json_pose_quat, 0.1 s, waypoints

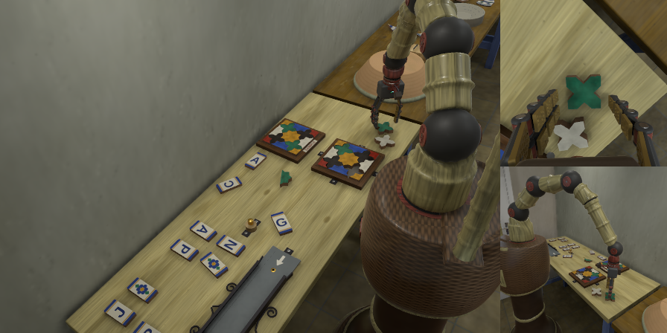R 157 -640 896, 0 1 -100, -92 -40 0, 77. Base. Camera 208 858 1963, 26 -70 -67, -96 -28 -8
{"arm": {"position": [0.157, -0.640, 0.896], "rotation": [0.003, -0.837, 0.547, 0.004], "gripper": 0.077}, "base": [0.000, 0.000, 0.000]}

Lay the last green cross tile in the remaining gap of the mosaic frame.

{"arm": {"position": [0.156, -0.640, 0.881], "rotation": [0.001, -0.841, 0.541, 0.003]}}
